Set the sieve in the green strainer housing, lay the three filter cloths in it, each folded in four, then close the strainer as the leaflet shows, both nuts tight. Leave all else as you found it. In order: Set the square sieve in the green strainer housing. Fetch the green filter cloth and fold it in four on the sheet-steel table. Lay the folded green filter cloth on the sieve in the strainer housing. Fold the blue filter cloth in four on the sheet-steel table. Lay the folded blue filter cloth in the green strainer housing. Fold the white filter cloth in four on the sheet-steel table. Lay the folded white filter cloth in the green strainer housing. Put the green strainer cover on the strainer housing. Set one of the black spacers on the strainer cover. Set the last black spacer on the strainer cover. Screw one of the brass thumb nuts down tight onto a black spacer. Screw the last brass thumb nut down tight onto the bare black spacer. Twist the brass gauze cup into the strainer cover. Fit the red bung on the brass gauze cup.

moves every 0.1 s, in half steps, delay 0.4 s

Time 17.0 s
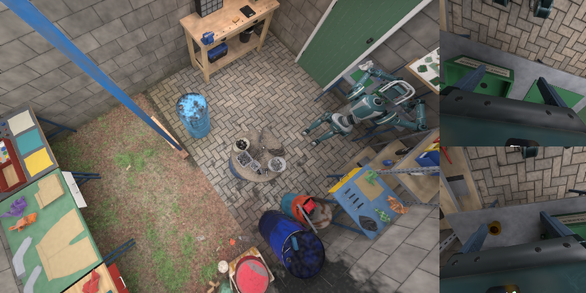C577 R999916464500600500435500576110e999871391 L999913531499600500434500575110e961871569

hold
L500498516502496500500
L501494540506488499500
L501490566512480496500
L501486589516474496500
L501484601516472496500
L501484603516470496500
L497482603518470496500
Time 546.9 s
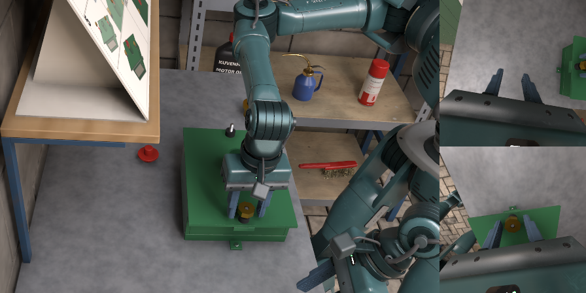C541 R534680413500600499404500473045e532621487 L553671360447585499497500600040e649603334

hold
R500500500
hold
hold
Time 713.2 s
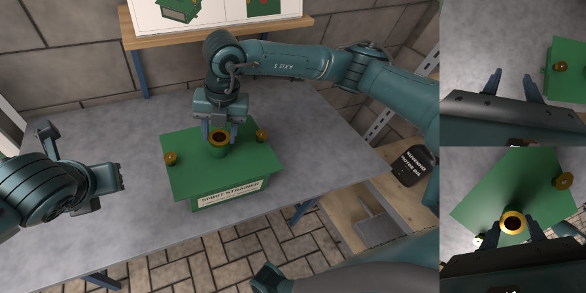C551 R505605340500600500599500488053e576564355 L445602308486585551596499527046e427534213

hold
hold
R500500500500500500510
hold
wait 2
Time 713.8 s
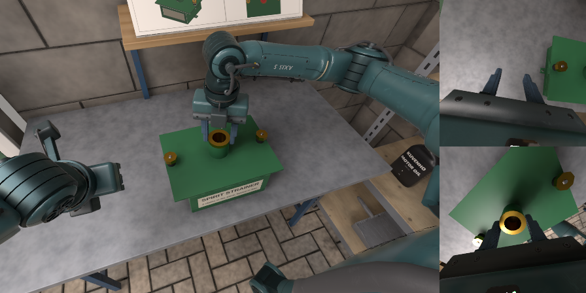C551 R505605340500600500599500488053e577564355 L445602308486585551596499527046e427534213

R502490499500498500500
R503472501
R507464506502492504500
R514470511505480506500
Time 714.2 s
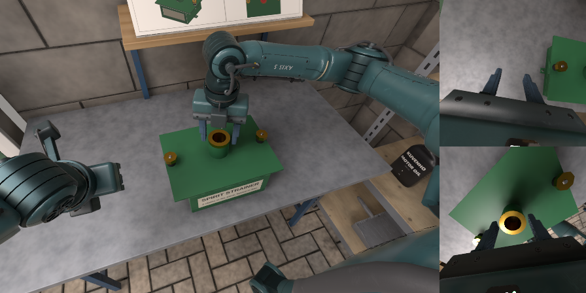C551 R505605340500600500599500488063e577564355 L445602308486585551596499527046e427534213

R519480513509474509500
R520490515510474508500
R522496514510474507500
R520498515509472509500
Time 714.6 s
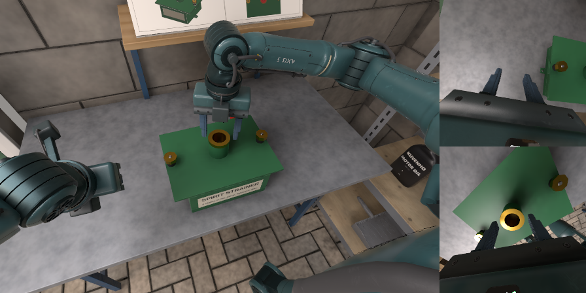C551 R505600341499600501600501492063e577562356 L445602308486585551596499527046e427534213

R520498515509472509500
R519496513509474509500
R519496513509474509500
R522496514508472507500
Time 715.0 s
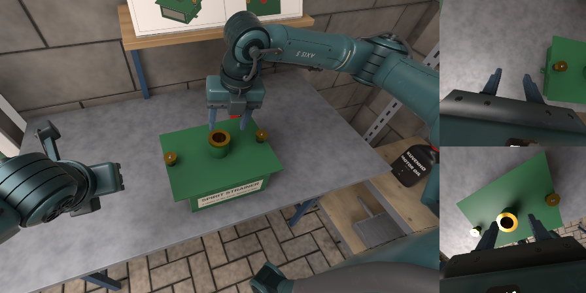C551 R510597344492599507599508512063e585559356 L445602308486585551596499527046e427534213

R522496514508472507500
R519496513509474509500
R520498515509474509500
R522502519509474509500
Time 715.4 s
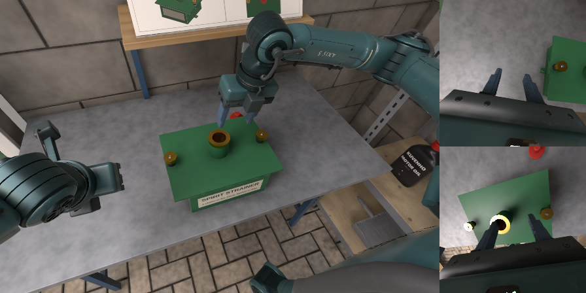C551 R514596347482598511593513533063e596558355 L445602308486585551596499527046e427534213

R525504522509474509500
R526504523509472509500
R526506523509472509500
R526506523510474508500
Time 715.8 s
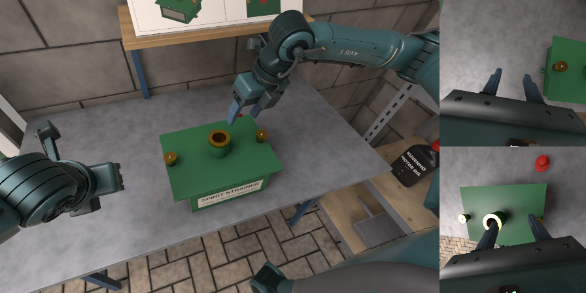C551 R519596350474596512583516553063e606555353 L445602308486585551596499527046e427534213

R526506523510474508500
R526506523509472509500
R526506523509472509500
R526506523508472507500
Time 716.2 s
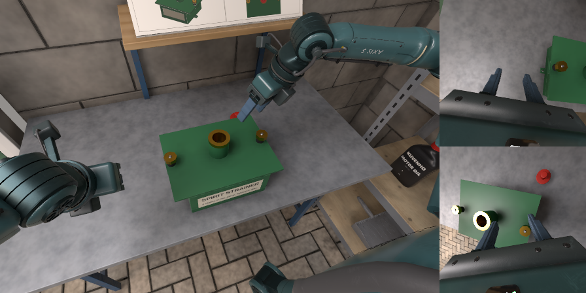C551 R524597355464593512569518570063e619551348 L445602308486585551596499527046e427534213

R527506521508474507500
R527506521509474509500
R526508523509472509500
R525512526510472508500
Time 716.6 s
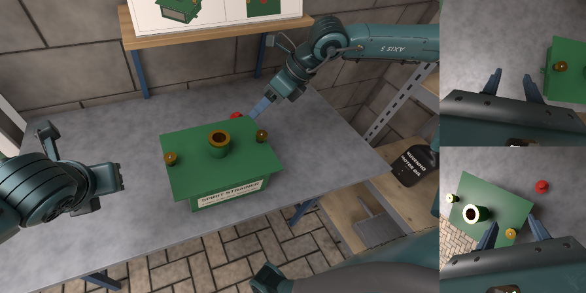C551 R530598361456589510551516584063e628545342 L445602308486585551596499527046e427534213

R525522526510472508500
R524530529509472509500
R521538532509472509500
R519542533510472508500
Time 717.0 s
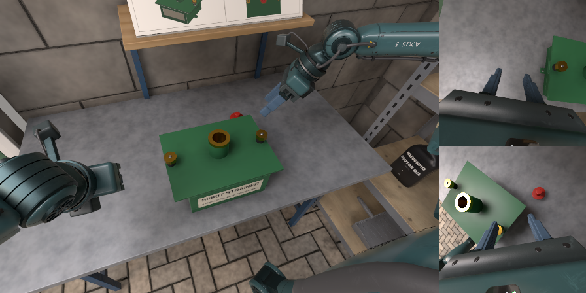C551 R536599366448585505532514594063e634540338 L445602308486585551596499527046e427534213

R519544533510472508500
R520544535510472508500
R509548540508476507500
R488554547507482506500
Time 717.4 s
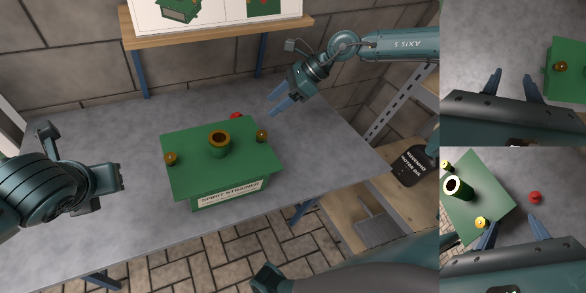C551 R541606372442581499510509599063e635539337 L445602308486585551596499527046e427534213

R468554550505488502500
R449546547503496501500
R439534539e440544532
R437524526e441532529
